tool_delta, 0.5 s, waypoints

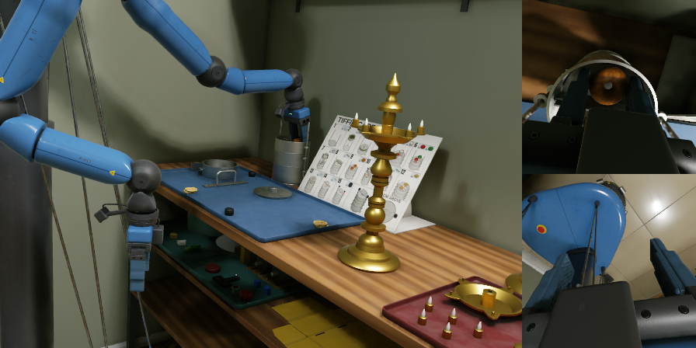R -225 509 1050, 0 100 0, 11 0 -99, 94. L 169 313 1840, 24 96 18, 58 1 -81, 45. Base. Camera 1308, 2 24 97, 100 -8 0

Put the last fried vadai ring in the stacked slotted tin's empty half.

R500500500 L494500517500500500498 B500500500
